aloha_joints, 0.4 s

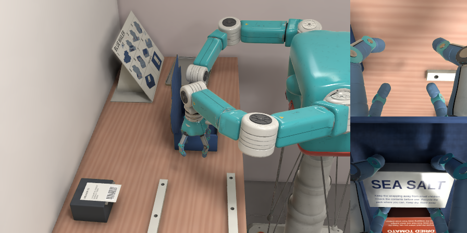R joints 87 31 -85 84 91 -77 -64, 482 -71 914, 1 1 -100, -69 72 0, 78, tips 0 -47 123, 45 0 123, 0 44 123, -43 0 123. L joints 90 59 -80 99 100 -84 11, 476 223 1014, 0 -1 -100, -68 73 -1, 80, tips 0 47 123, 46 0 123, 0 -46 123, -46 0 123. Torso joints 460. Base. Camera 411 1330 1928, 9 -81 -58, -100 -8 -4
[1.569, 1.028, -1.401, 1.736, 1.739, -1.463, 0.195, 0.63, 0.000, 0.047, 0.123, 0.046, 0.000, 0.123, 0.000, -0.046, 0.123, -0.046, 0.000, 0.123, 1.513, 0.542, -1.478, 1.468, 1.583, -1.345, -1.113, 0.62, 0.000, -0.047, 0.123, 0.045, 0.000, 0.123, 0.000, 0.044, 0.123, -0.043, 0.000, 0.123, 0.460, 0.000, 0.000, 0.000]

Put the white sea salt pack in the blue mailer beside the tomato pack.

[1.569, 1.029, -1.401, 1.736, 1.738, -1.462, 0.195, 0.63, 0.000, 0.047, 0.123, 0.047, 0.000, 0.122, 0.000, -0.047, 0.123, -0.046, 0.000, 0.123, 1.504, 0.540, -1.482, 1.465, 1.573, -1.338, -1.112, 0.63, 0.000, -0.049, 0.123, 0.046, 0.000, 0.123, 0.000, 0.046, 0.123, -0.044, 0.000, 0.123, 0.460, 0.000, 0.000, 0.000]
